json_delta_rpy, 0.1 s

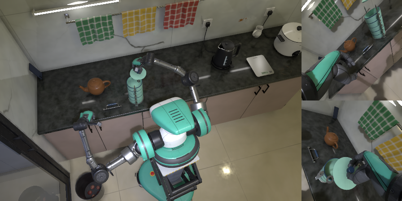R 548 38 1192, -1 0 -100, 92 39 -1, 16, tips 15 30 124, 23 60 125, 6 61 125, -10 42 56, -22 41 51. L 357 446 1105, 9 -3 -100, -92 39 -9, 25, tips 15 -27 124, 24 -67 126, 6 -66 125, -10 -40 66, -22 -39 60. Base. Camera -447 374 2518, 48 -21 -85, -41 -91 -1

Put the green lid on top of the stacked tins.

{"right": {"position": {"x": 0.9, "y": 8.3, "z": -3.7}, "grip": 0.01}, "left": {"grip": 0.25}}
